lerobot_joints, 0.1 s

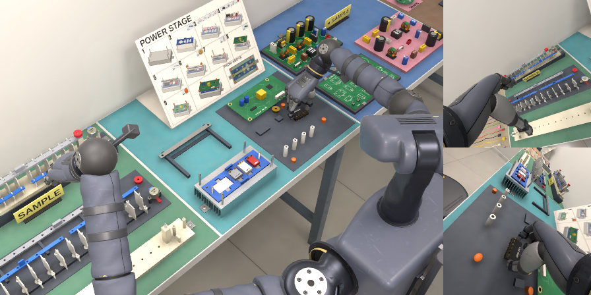R joints 64 43 -54 46 101 -87 -87, 609 -364 18, 0 -1 -100, 10 99 -1, 32, tips 15 13 124, 15 78 125, 7 43 71, -10 40 63, -21 39 57. L joints 98 67 -59 93 74 -97 30, 540 421 352, 0 0 -100, -99 -17 0, 96, tips 15 12 123, 21 -106 124, 4 -106 125, -13 -107 122, -28 -104 102. Torso joints 628. Base. Camera -208 688 1333, 49 -44 -75, -65 -76 1
{"right_j1.pos": 64.2, "right_j2.pos": 42.7, "right_j3.pos": -53.7, "right_j4.pos": 46.3, "right_j5.pos": 100.6, "right_j6.pos": -87.4, "right_j7.pos": -87.4, "right_grip.pos": 34, "right_thumb_x.pos": 15.0, "right_thumb_y.pos": 13.4, "right_thumb_z.pos": 124.2, "right_index_x.pos": 15.0, "right_index_y.pos": 77.7, "right_index_z.pos": 125.4, "right_middle_x.pos": 6.5, "right_middle_y.pos": 43.5, "right_middle_z.pos": 70.8, "right_ring_x.pos": -10.1, "right_ring_y.pos": 40.3, "right_ring_z.pos": 62.7, "right_little_x.pos": -21.1, "right_little_y.pos": 38.8, "right_little_z.pos": 56.7, "left_j1.pos": 98.1, "left_j2.pos": 66.8, "left_j3.pos": -59.3, "left_j4.pos": 93.5, "left_j5.pos": 74.0, "left_j6.pos": -97.1, "left_j7.pos": 30.4, "left_grip.pos": 100, "left_thumb_x.pos": 15.1, "left_thumb_y.pos": 12.0, "left_thumb_z.pos": 123.1, "left_index_x.pos": 21.1, "left_index_y.pos": -105.7, "left_index_z.pos": 124.2, "left_middle_x.pos": 4.0, "left_middle_y.pos": -106.2, "left_middle_z.pos": 125.3, "left_ring_x.pos": -12.5, "left_ring_y.pos": -106.9, "left_ring_z.pos": 121.5, "left_little_x.pos": -28.1, "left_little_y.pos": -104.4, "left_little_z.pos": 102.2, "t1.pos": 627.8, "forward.pos": 0.0, "left.pos": 0.0, "turn_left.pos": 0.0}

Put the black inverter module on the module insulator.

{"right_j1.pos": 61.0, "right_j2.pos": 46.6, "right_j3.pos": -52.0, "right_j4.pos": 54.5, "right_j5.pos": 100.2, "right_j6.pos": -80.9, "right_j7.pos": -76.1, "right_grip.pos": 18, "right_thumb_x.pos": 15.9, "right_thumb_y.pos": 23.6, "right_thumb_z.pos": 123.3, "right_index_x.pos": 16.0, "right_index_y.pos": 67.2, "right_index_z.pos": 124.3, "right_middle_x.pos": 6.5, "right_middle_y.pos": 43.5, "right_middle_z.pos": 68.5, "right_ring_x.pos": -10.1, "right_ring_y.pos": 40.3, "right_ring_z.pos": 59.9, "right_little_x.pos": -20.1, "right_little_y.pos": 39.8, "right_little_z.pos": 54.2, "left_j1.pos": 98.1, "left_j2.pos": 66.8, "left_j3.pos": -59.3, "left_j4.pos": 93.4, "left_j5.pos": 74.0, "left_j6.pos": -97.0, "left_j7.pos": 30.4, "left_grip.pos": 100, "left_thumb_x.pos": 15.1, "left_thumb_y.pos": 12.0, "left_thumb_z.pos": 123.1, "left_index_x.pos": 21.1, "left_index_y.pos": -105.7, "left_index_z.pos": 124.2, "left_middle_x.pos": 4.0, "left_middle_y.pos": -106.2, "left_middle_z.pos": 125.3, "left_ring_x.pos": -12.5, "left_ring_y.pos": -106.9, "left_ring_z.pos": 121.5, "left_little_x.pos": -28.1, "left_little_y.pos": -104.4, "left_little_z.pos": 102.2, "t1.pos": 627.9, "forward.pos": 0.0, "left.pos": 0.0, "turn_left.pos": 0.0}
